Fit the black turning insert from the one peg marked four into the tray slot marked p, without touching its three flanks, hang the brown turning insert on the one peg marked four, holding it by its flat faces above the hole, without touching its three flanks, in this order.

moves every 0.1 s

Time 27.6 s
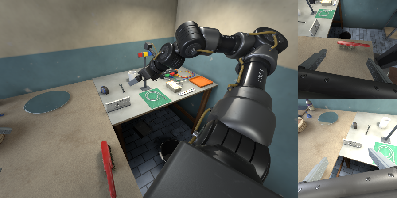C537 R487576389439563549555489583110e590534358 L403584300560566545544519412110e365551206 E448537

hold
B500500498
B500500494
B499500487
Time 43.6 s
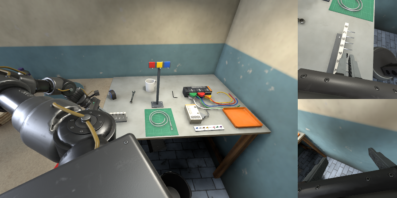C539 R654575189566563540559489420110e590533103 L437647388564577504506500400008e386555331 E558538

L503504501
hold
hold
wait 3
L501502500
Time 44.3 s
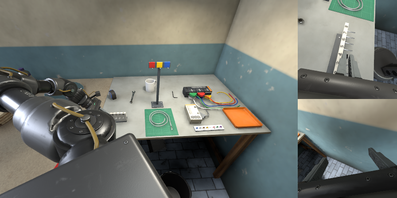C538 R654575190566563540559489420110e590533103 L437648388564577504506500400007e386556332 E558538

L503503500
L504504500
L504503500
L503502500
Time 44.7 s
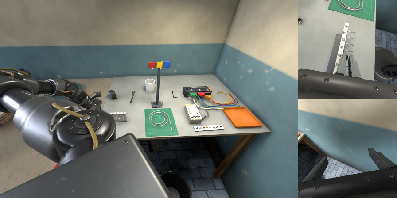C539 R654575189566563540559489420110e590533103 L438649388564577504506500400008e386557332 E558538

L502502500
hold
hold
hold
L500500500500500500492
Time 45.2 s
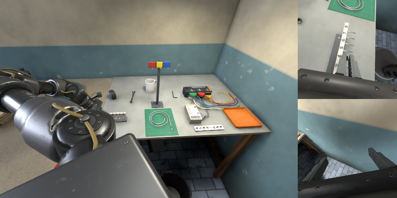C539 R654575189566563540559489420110e590533103 L439650388564577504506500400008e386557332 E558538

hold
hold
hold
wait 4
L500500495
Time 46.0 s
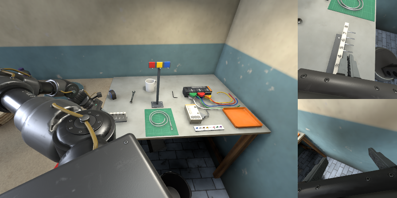C538 R654575189566563540559489420110e590533103 L439650388564577504506500400004e386557332 E558538

L501500489
L501500484
L503499481
L511498478e492499485
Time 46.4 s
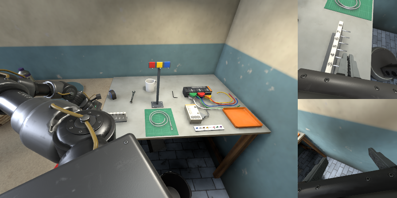C538 R654575190566563540559489420110e590533103 L440649383564577504506500400004e385556329 E558538

L522497476499500502500e494501487
L539498483499500503500
L550499493500500505500
L558501500500500505500
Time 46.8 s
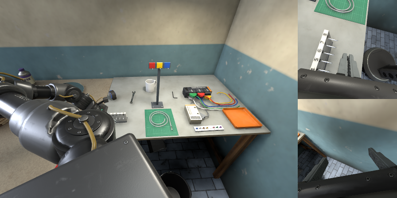C538 R654576190566563540559490420110e591533104 L453650377561579504506500400004e384558328 E558538

L558501502500500505500
L558501501499500505500e521511538
L558500500500500505500
L558500500500500505500
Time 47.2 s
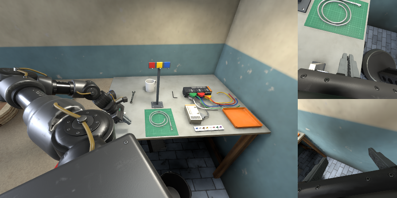C539 R654575189566563540559489420110e590533103 L475650377555583503506500400004e392561342 E558538

L558500500500500505500
L558500501500500505500
L558501501500500505500
L557500501500500505500
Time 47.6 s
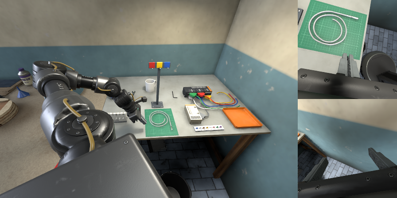C539 R654575189566563540559489420110e590533103 L498650377549587503506500400004e409563361 E558538

L557500500499500505500
L557500501500500505500
L558501501500500505500
L558500501500500505500
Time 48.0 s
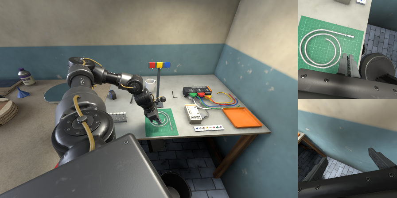C538 R654575189566563540559489420110e590533103 L517650378544590503506500400004e433565375 E558538

L558500500500500505500e570498523
L557500500500500506500
L556500501500500506500
L558500500500499505500
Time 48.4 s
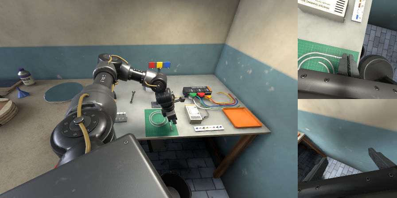C539 R654575189566563540559489420110e590533103 L543650378536593502506499400004e460564383 E558538

L558500501500499505500
L557500501500500505500
L557500501500500505500
L558499500500500505500
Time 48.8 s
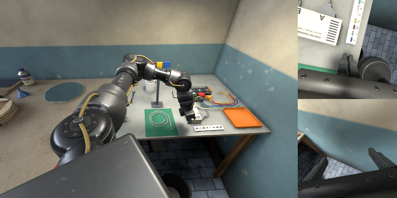C539 R654575189566563540559489420110e590533103 L562651378531595501507499400004e487564382 E558538

L558499500500500505500
L557500500501500505500e570495476
L555501501501500504500
L549506501501500503500
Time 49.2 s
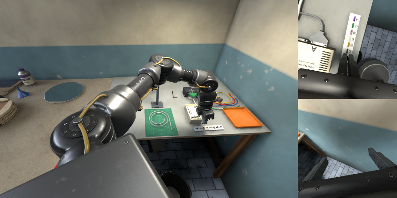C539 R654575189566563540559489420110e590533103 L585651378524597501507499400004e514563373 E558538

L539513501500500503500
L524519501
L513520501
L504517501
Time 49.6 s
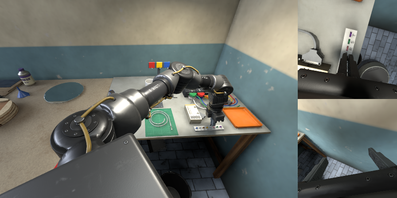C538 R654575190566563540559489420110e590533103 L599657379520598501507500400004e529567363 E558538

L502512501
L501507501
L501505500
hold
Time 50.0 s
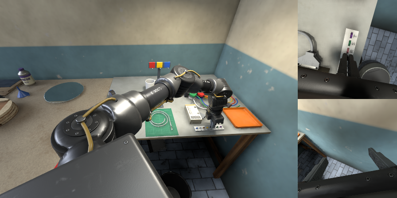C538 R654575189566563540559489420110e590533103 L600660379521598501507500400004e530570362 E558538

hold
hold
hold
L499501501500499501500
L499502501
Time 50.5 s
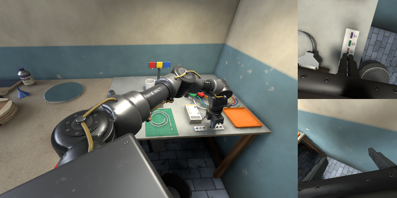C538 R654575189566563540559489420110e590533103 L600661379520598501507500400004e531570361 E558538

L499503501500500501500
L500503501
L500503501
L500503500
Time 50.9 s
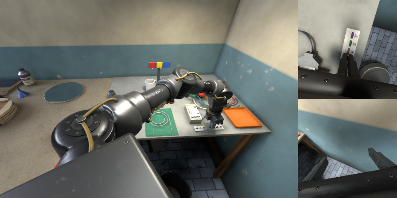C538 R654575189566563540559489420110e590533103 L600662379519598501507500400004e531571360 E558538

hold
L500502500
hold
hold
hold
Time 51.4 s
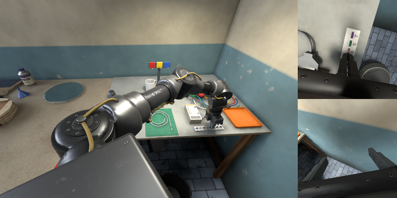C538 R654575190566563540559489420110e590533103 L600662379519598501507500400004e532571360 E558538

L500501500500500500510
L500500500500500500508
hold
hold
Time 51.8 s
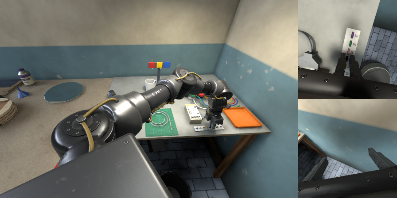C539 R654575189566563540559489420110e590533103 L600662379519598501507500400012e531571360 E558538

hold
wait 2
L500493500
L499486500
L494482500500500495500
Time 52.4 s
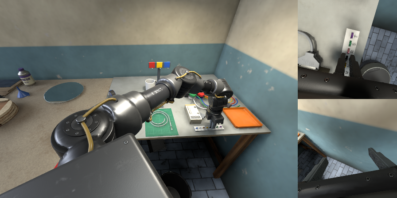C539 R654575189566563540559489420110e590533103 L600660379520598501507500400012e531570361 E558538

L489484500501500490500
L483489500501500485500
L482494499501500483500
L479498499500500482500
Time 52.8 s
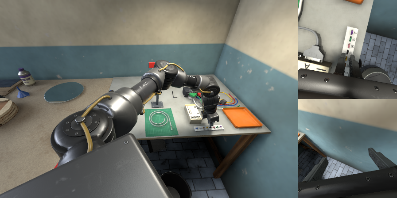C539 R654575189566563540559489420110e590533103 L595655379536593503507501400012e512568373 E558538

L480499498500500481500
L482498498501500482500
L483499498501500484500
L486498499500500486500
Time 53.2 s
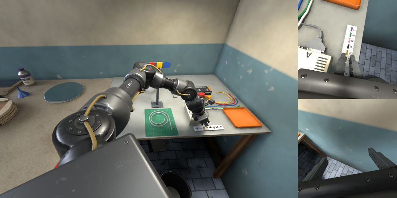C538 R654575190566563540559490420110e590533103 L587654378556582505507501400012e491573380 E558538

L489499499500500489500
L492499500500500493500
L495500500500500496500
L497500500500500497500
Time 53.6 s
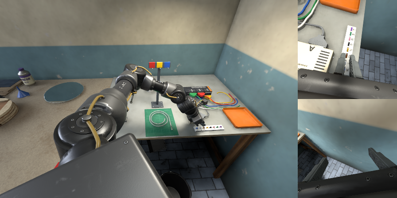C539 R654575189566563540559489420110e590533103 L584654378565576505507500400012e482576382 E558538

hold
L499500500
L500499499500500499500
hold
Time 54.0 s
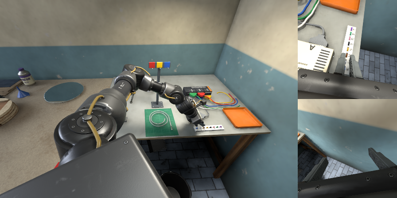C539 R654575189566563540559489420110e590533103 L583654378566575505507500400012e480576382 E558538

hold
L500500500
L503503500
L508507500
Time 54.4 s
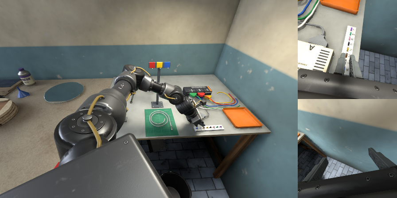C538 R654575189566563540559489420110e590533103 L584655378567574505508500400012e480577382 E558538

L512511500
L512512501
L508511500
L504509500
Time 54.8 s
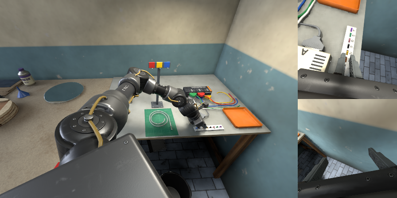C538 R654575189566563540559489420110e590533103 L588659378567574505508500400012e485579381 E558538

L501507500
L500505500
hold
hold
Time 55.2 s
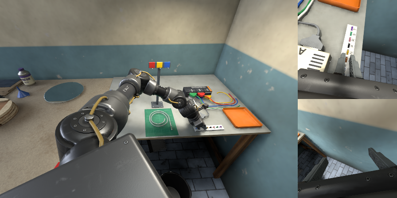C538 R654575189566563540559489420110e590533103 L588661378567574505508500400012e486581380 E558538

L500501500
L500501500500500500488
hold
hold
hold
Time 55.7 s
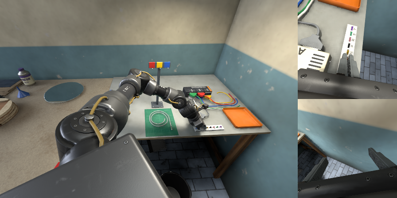C538 R654575189566563540559489420110e590533103 L588661378567574505508500400005e486581380 E558538

hold
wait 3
L500493500
L499485500
L495473500
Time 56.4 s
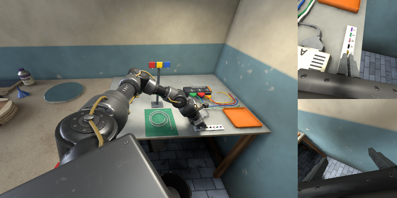C539 R654575189566563540559489420110e590533103 L588659378567574505508500400004e485579380 E558538

L488467500
L471472500
L455484499e456485505
L444495499
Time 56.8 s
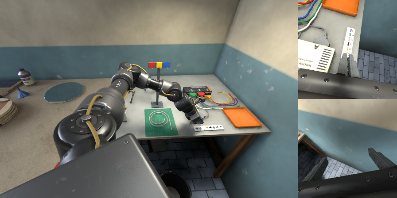C538 R654575190566563540559490420110e590533103 L580649378567574505508500400004e473573383 E558538

L442498499500501500500
L440500499
L441500499
L442500498
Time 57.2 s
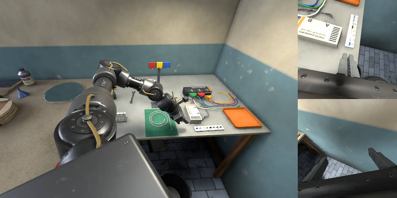C539 R654576189566563540559489420110e590533103 L555649378567574505507500400004e452571381 E558538

L442499498
L441500499
L441500499
L441500499
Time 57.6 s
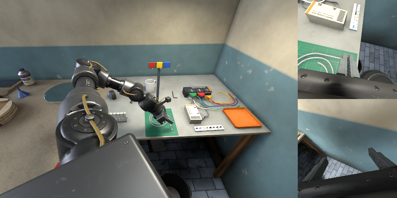C539 R654576189566563540559489420110e590533103 L532648377567574505507500400004e430567374 E558538

L441499498
L442499499e453485471
L441500499e456487469
L441500499e458486466
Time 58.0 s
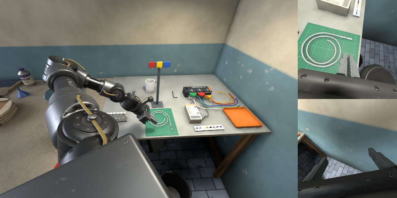C539 R654575190566563540559489420110e590533103 L509647377567575505507500400004e412560363 E558538

L442499499e463484466
L441500499e467483466
L441500499500501500500e470483466
L441500499e474483467
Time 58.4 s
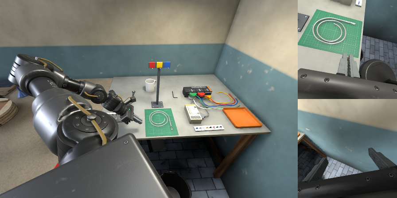C538 R654575189566563540559489420110e590533103 L486648376567574505507500400004e398554350 E558538

L442500499e478484469
L442499499e481485470
L441499499e484487472
L441500499
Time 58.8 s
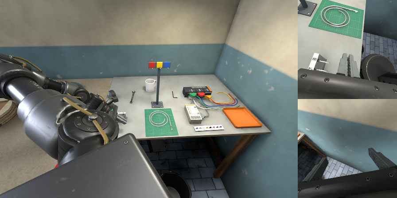C538 R654575189566563540559489420110e590533103 L463647376567574504506500400004e390548337 E558538

L443500499
L449500501
L457501505
L473503512
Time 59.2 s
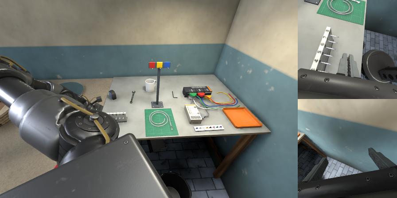C538 R654575190566563540559489420110e590533103 L443647376567574504506500400004e387544331 E558538

L487504517
L498504517
L500503512
L500502507
